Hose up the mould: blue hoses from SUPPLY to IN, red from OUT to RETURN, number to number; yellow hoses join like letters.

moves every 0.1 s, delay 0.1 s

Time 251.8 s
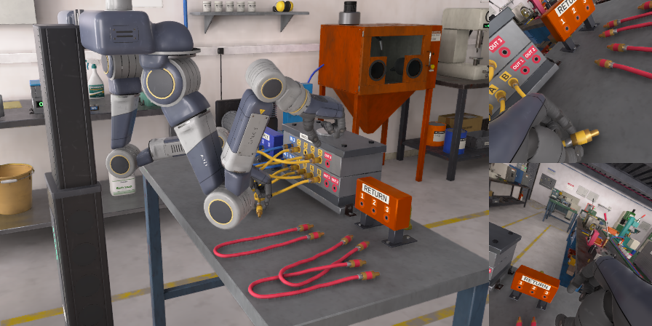C518 R545570513524591535590466528019t515523625i515571626m506543574r490540566l479540559e490605499 L510643586505600492400505499006t515469625i515439626m506457574r490460566l478461559e406612600

L497497497t502476491i504522490m500500497r500500497l501500497
L494492491499499500500i504523490m500500497r500500497l500500498
L489483485497499500500m500500497r500500497l500500498
L483474479496498500500t502480493i503519492m500500497r500500497l500500498
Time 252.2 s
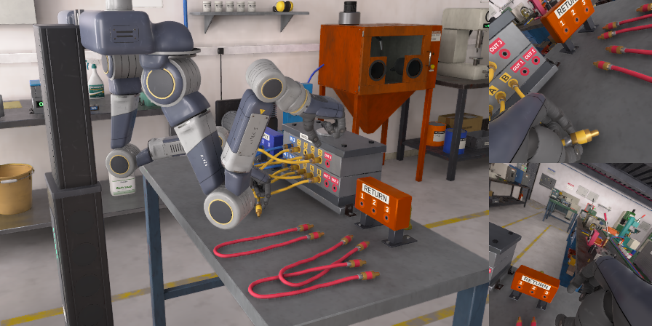C518 R545570513524591535590466528019t515523625i515571626m506543574r490540566l479540559e490605499 L509642584505600492400505499003t515467624i516441625m506456571r490460562l479461556e406612601

L479467481496497501500t502484495i501516494m500500497r500500497l501499498
L478462492496496501500t503481494i502518493m500500497l501499498
L477459506495495500500t504479492i504520492m500500497r500499497l500499498
L477458520494493500500t504476491i504523491m500500497l500500498
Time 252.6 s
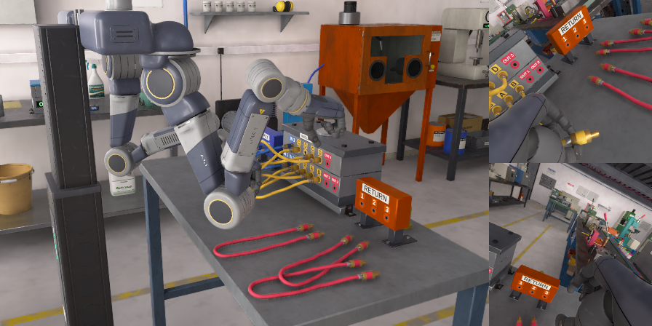C518 R545570512524591535590466528019t515523625i515571626m506543574r490540566l479540559e490605499 L501628577505599486400504494004t514467624i516440625m506456567r490460559l479460554e404611604

L477457527494493501500i504523490m500500497l500499498
L476456528495493501500m500499498r500499499l500499499
L479457528495492500500
L483460529495490500500
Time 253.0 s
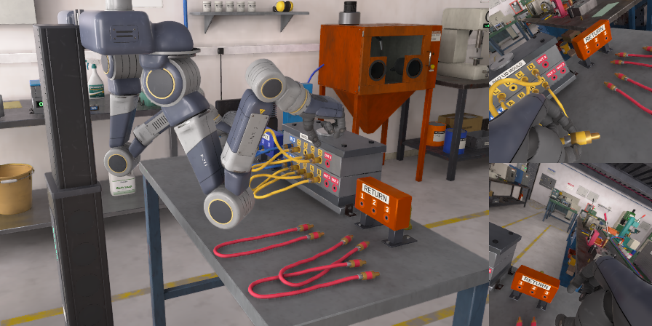C518 R545570513524591535590466528019t515523625i515571626m506543574r490540566l479540559e490605499 L491609587507597478401503483003t514466624i516440625m506456563r490459557l478459551e404611603

L492467531496484500500t505477491r499499499
L504475534496477499500e543491455
L514482536496471499500e542487460
L521487537496466499500e538485469
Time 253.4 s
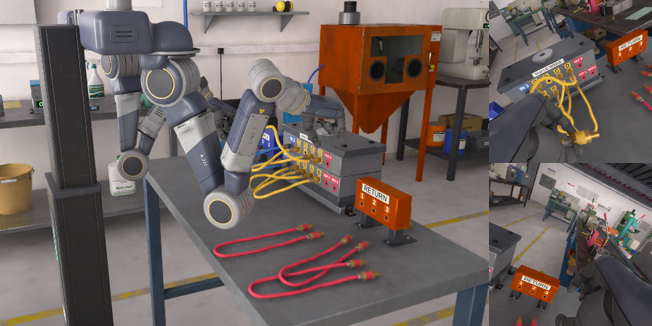C518 R545570513524591535590466528019t515523625i515571626m506543574r490540566l479540559e490605499 L489594600515595474409503460003t514466624i516440625m507455563r490458556l478458551e418610586

L524488537497464498500e534485476
L525489537497464497500e532484480
L527494533498464496500e525485484
L530502525499464496500
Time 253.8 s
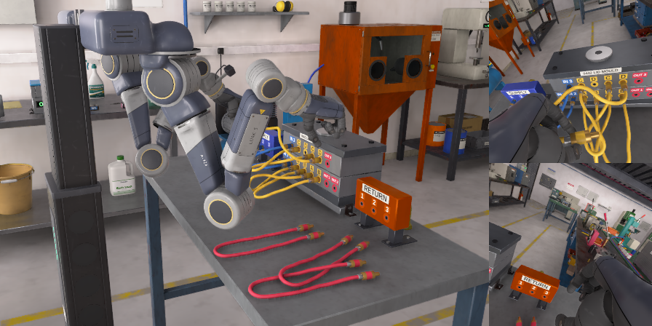C518 R545570513524591535590466528019t515523625i515571626m506543574r490540566l479540559e490605499 L500589616530593479441501419003t514466624i516440625m507455563r490458556l478458551e434603574

L534512515499463496500
L538521506499464496500e509492492
L540527501500465496500e514490494
L540529499501465496500
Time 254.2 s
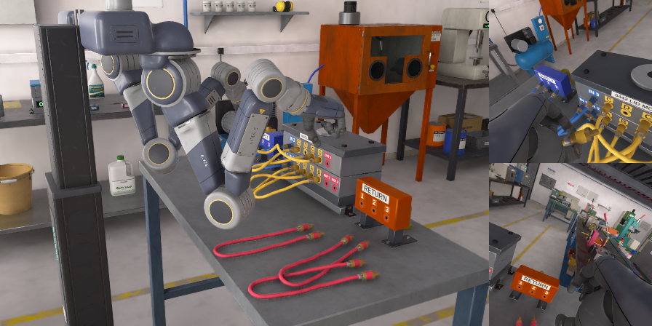C518 R545570512524591535590466528019t515523625i515571626m506543574r490540566l479540559e490605499 L515593624541591497492500400003t516466624i516440625m507455563r490458556l478458551e440598569

L535527499501470496500
L529524501501478496500
L521522503500487498500
L514520505500494499500
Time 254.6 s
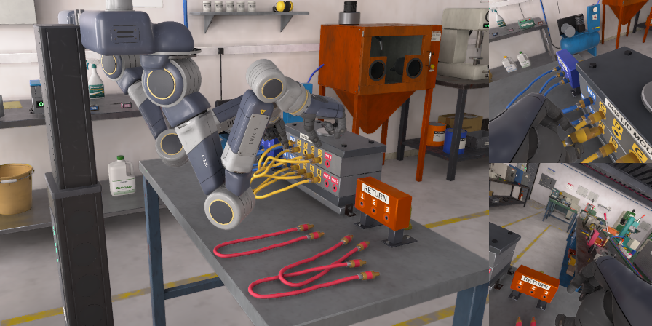C518 R546570512524591535590466528019t515523625i515571626m506543574r490540566l479540559e490605499 L532606624543589517536500407003t517466624i516440625m507455563r490458556l478458551e450591568

L509515505
L505510503
L502505501
L500502500
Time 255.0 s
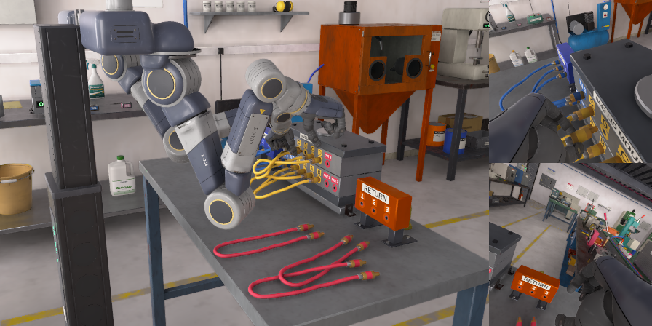C518 R545570513524591535590466528019t515523625i515571626m506543574r490540566l479540559e490605499 L537613626542588520541500409003t518466624i516440625m507455563r490458556l478458551e454590570

hold
Lt500478491r500499500
hold
L500500500
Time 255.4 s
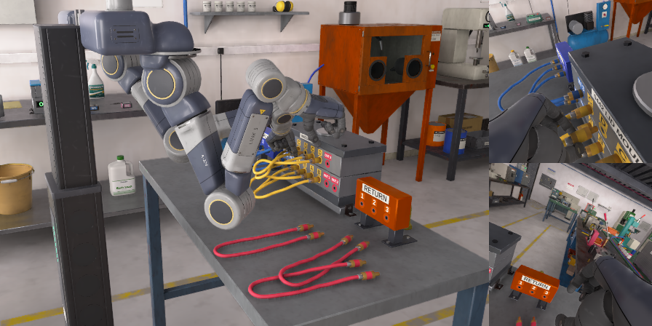C518 R545570512524591535590466528019t515523625i515571626m506543574r490540566l479540559e490605499 L538613626543588519541500409003t518466624i516440625m507455563r490457556l478458551e454590570

L502499499500501500500
L503499498
hold
Lt499478492
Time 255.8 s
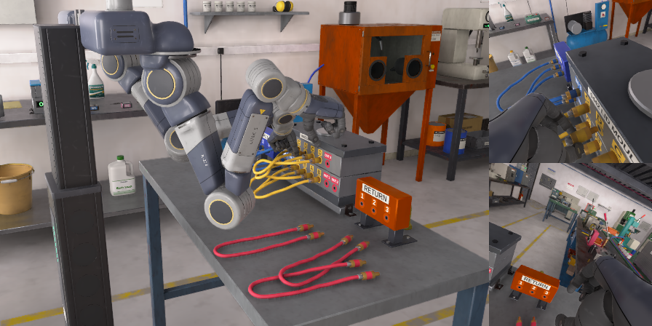C518 R545570512524591535590466528019t515523625i515571626m506543574r490540566l479540559e490605499 L539614625542588519540500409003t518466624i516440625m507455563r490457556l478458551e455589570

L498499501
hold
hold
L499500502
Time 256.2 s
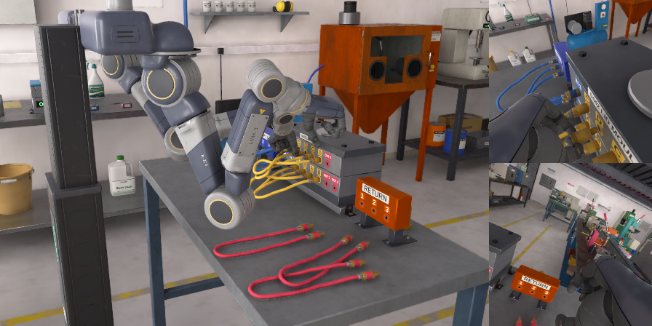C518 R545570512524591535590466528019t515523625i515571626m506543574r490540566l479540559e490605499 L539613625543588519540500409004t517467624i516441625m507455563r490457556l478458551e455589570

L500501503
L503500504
L503499503
L502499501
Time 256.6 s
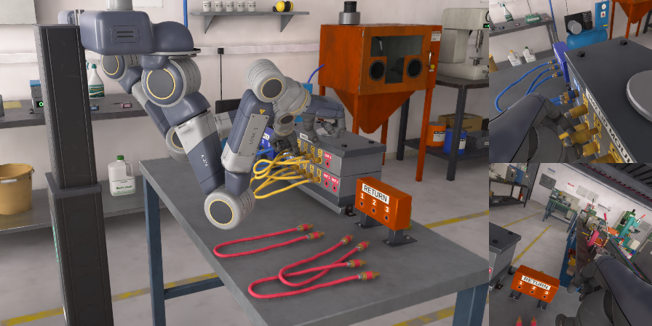C518 R545570512524591535590466528019t515523625i515571626m506543574r490540566l479540559e490605499 L540614626542589519541500409004t515467624i516441625m507455563r490457556l478458551e455589570

hold
hold
L499500500
L498500500
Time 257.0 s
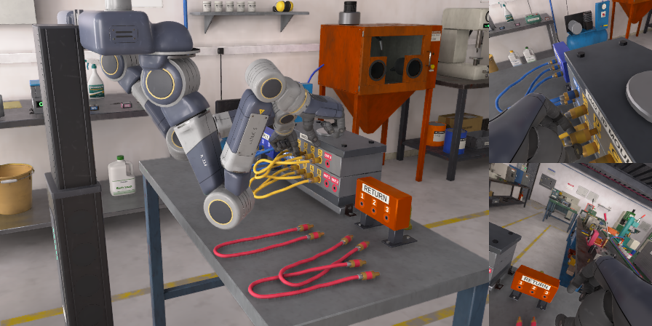C518 R545570512524591535590466528019t515523625i515571626m506543574r490540566l479540559e490605499 L540614626542589519541500409004t515467624i516440625m507455563r490457556l478458551e456589571

L496500499
L495499498
hold
L497499500
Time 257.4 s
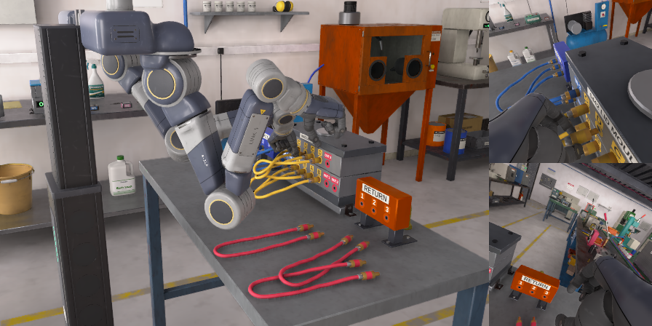C518 R546570513524591535590466528019t515523625i515571626m506543574r490540566l479540559e490605499 L539614626543588519540500408004t516467624i516441625m507455563r490457556l478458551e455590570

hold
hold
L499499502
L500498503
L502498503
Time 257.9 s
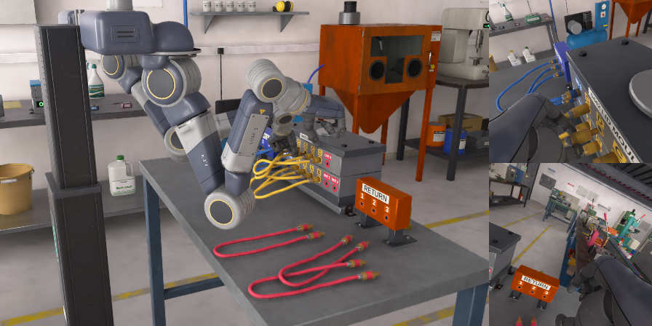C518 R545570512524591535590466528019t515523625i515571626m506543574r490540566l479540559e490605499 L539614626543588519540500409004t516467624i516441625m507455563r490457556l478458551e455590570

L504499503
hold
L500500502
hold
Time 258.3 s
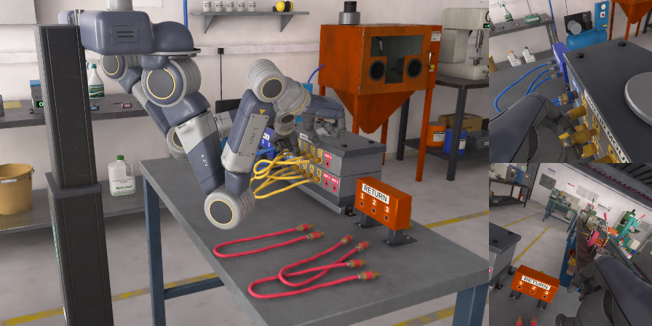C518 R545570512524591535590466528019t515523625i515571626m506543574r490540566l479540559e490605499 L540613627542589519540500409004t515467624i516441625m507455563r490457556l478458551e456589571

L499500501
Lt501473489i505527487
L502500500500498500500t503467485i507532483
L504500500500495500500t503466484i507533482
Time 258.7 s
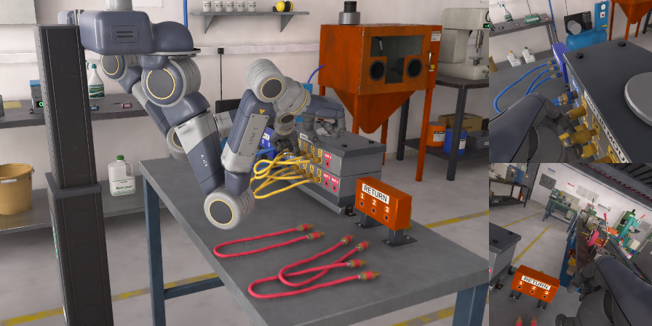C518 R545570512524591535590466528019t515523625i515571626m506543574r490540566l479540559e490605499 L540613627543588519540500409004t515467624i516441625m507455563r490457556l478458551e456589571

L506500500500494499500i507534481
L507499500500495499500t504466484
L507499501500495500500
L508499501500495500500
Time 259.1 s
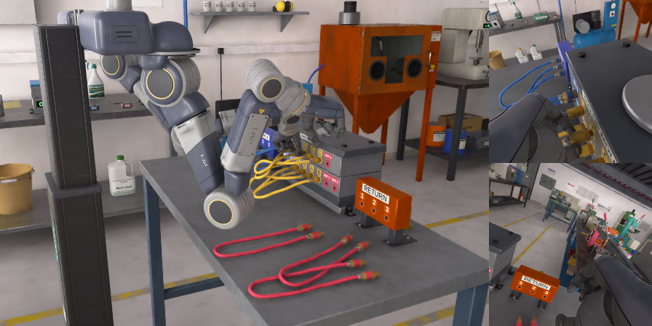C518 R545570512524591535590466528019t515523625i515571626m506543574r490540566l479540559e490605499 L542614627541588522548500412003t514466624i516441625m507455563r490457556l478458551e460586572

L509499500500496499500
L510499501500496499500
L510497501
L509496502500500499500
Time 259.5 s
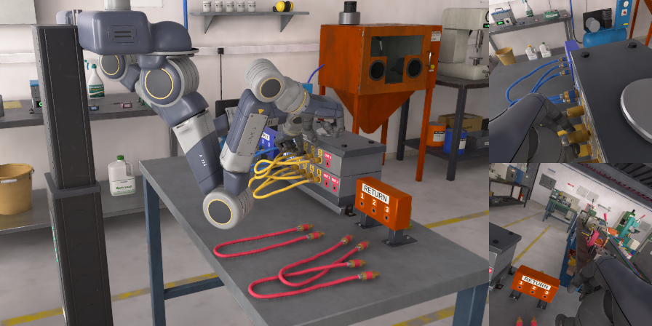C518 R545570512524591535590466528019t515523625i515571626m506543574r490540566l479540559e490605499 L543614627538589526555500417002t512464623i515439625m507455563r490457556l478458551e464582573

L508499502500500498500
L507501502
L506501501
L507502499500501499500
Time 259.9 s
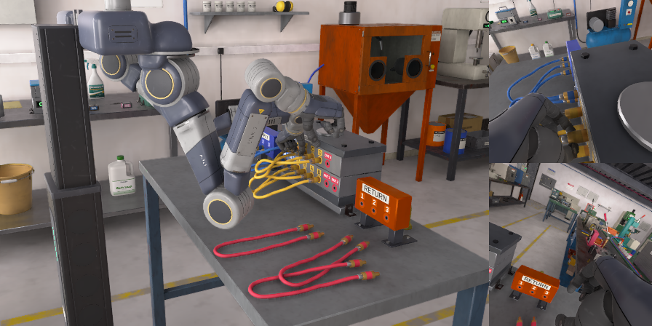C518 R545570512524591535590466528019t515523625i515571626m506543574r490540566l479540559e490605499 L544613627538589526557500418001t511463623i515438626m507455563r490457556l478458551e465581573

L508501498
L509499497500500499500
L508499499
hold
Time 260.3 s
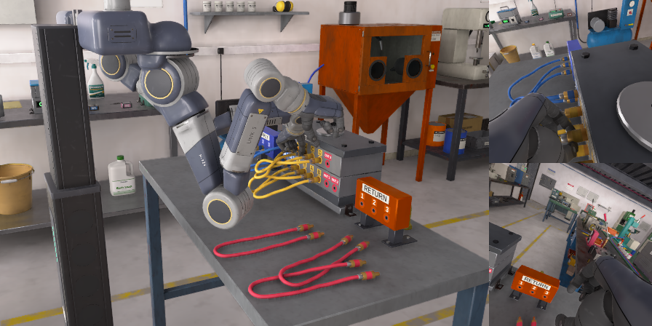C518 R545570513524591535590466528019t515523625i515571626m506543574r490540566l479540559e490605499 L545613627538589527558500419000t511461622i515436626m507455563r490457556l478458551e466580574

L506499501500502499500
hold
hold
L503500500500504499500
